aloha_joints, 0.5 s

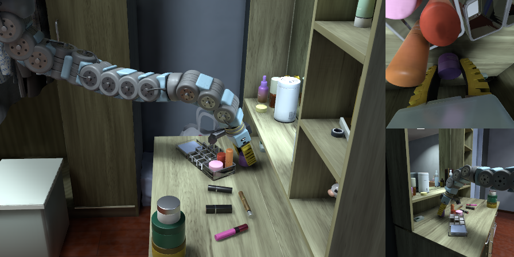R joints -49 24 14 6 24 -27 -41, 752 450 30, 17 37 -91, -91 41 0, 44. Torso joints 132. Base. Camera 1449 -599 761, -60 66 -45, 74 68 1
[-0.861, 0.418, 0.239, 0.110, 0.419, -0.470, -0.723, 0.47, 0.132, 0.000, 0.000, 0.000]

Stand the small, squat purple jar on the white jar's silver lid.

[-0.881, 0.401, 0.309, 0.216, 0.525, -0.595, -0.605, 0.37, 0.133, 0.000, 0.000, 0.000]
